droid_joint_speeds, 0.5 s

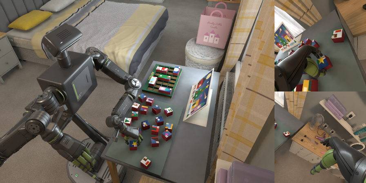R joints 99 94 -59 120 -87 92 -153, 352 -410 1176, 0 0 -100, 100 0 0, 96, tips 15 -12 123, 21 106 124, 4 106 125, -13 107 122, -28 104 102. L joints 60 1 -94 93 26 -102 111, 416 -64 814, -1 0 -100, -94 -35 0, 50, tips 15 -14 124, 24 -79 125, 6 -79 125, -10 -40 66, -21 -39 60. Torso joints 434. Base. Camera 739 -706 1909, -29 67 -68, 93 36 -4

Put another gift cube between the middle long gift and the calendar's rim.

[0.00, 0.00, 0.00, 0.00, 0.00, 0.00, 0.00, 0.00, 0.000, 0.000, 0.000, 0.000, 0.000, 0.000, 0.000, 0.000, 0.000, 0.000, 0.000, 0.000, 0.000, 0.000, 0.000, -0.02, 0.00, -0.01, -0.02, -0.02, 0.02, 0.00, 0.70, 0.000, -0.012, -0.002, -0.002, 0.006, 0.000, 0.000, 0.006, -0.002, 0.000, 0.000, 0.000, 0.000, 0.000, 0.000, 0.000, 0.000, 0.000, 0.000]
